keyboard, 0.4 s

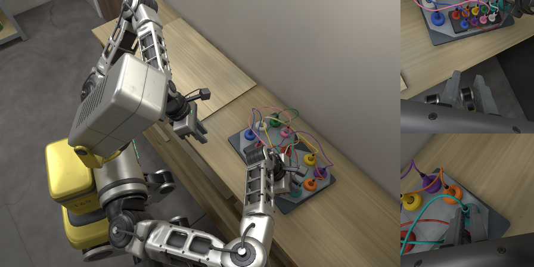R 286 856 321, 65 75 -8, -13 0 -99, 10. L -1 743 439, 49 86 -10, -1 -11 -99, 24. Base. Camera 928, -1 86 51, 100 1 0

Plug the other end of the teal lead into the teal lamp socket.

R> f17 x10
